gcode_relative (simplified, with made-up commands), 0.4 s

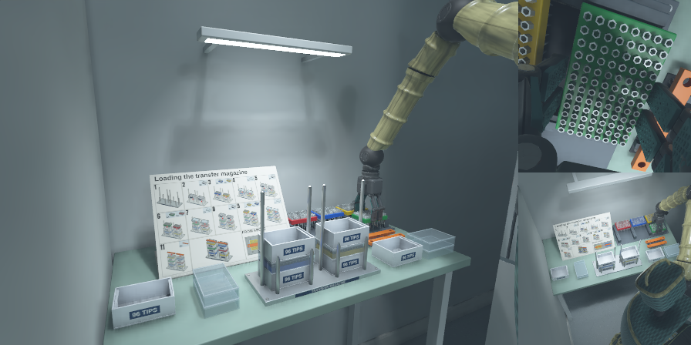R 600 -687 58, 0 -1 -100, -91 41 0, 77. Base. Camera 216 389 423, 65 -74 -18, -75 -66 0

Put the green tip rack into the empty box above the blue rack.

G91 G1 X-0.3 Y0.4 Z6.3 A0.0 B0.0 C0.0 S61.5
